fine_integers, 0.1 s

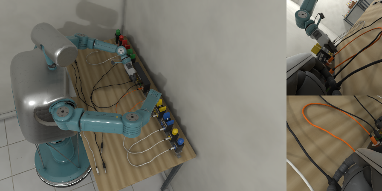R 574 -205 51, 19 -37 -91, -3 92 -38, 3, tips 18 34 106, 18 58 107, 7 45 64. L 574 65 52, 18 -36 -91, -5 92 -38, 3, tips 17 -33 107, 18 -57 107, 6 -45 64. Base. Camera 78 -848 1295, 33 50 -80, 90 -41 11
57380,-20465,5092,-935,29027,-5756,262,1843,3371,10621,1840,5776,10742,679,4489,6388,57443,6526,5237,-1223,29172,-5651,303,1741,-3300,10699,1849,-5717,10740,637,-4488,6377,0,0,0

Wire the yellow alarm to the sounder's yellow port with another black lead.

58190,-20512,5202,-1019,28721,-5696,0,1843,4471,10122,2040,4676,10142,579,4489,6388,58316,6569,5250,-1351,28755,-5589,0,1841,-4500,10100,2049,-4617,10140,636,-4488,6277,-2,-1,0
